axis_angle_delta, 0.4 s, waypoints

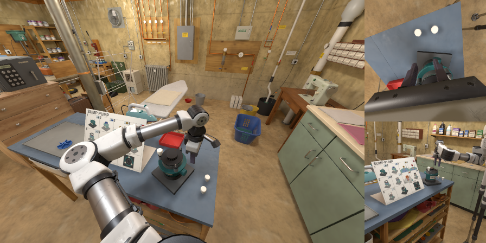R 624 -59 172, 0 -1 -100, -92 38 0, 40. Base. Camera 258 -1 627, 82 -1 -57, -1 -100 0

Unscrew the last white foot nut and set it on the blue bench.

position: 2.1 8.9 3.7; rotation: 0.00 -0.01 -1.00 47.3
base: 0.0 0.0 0.0
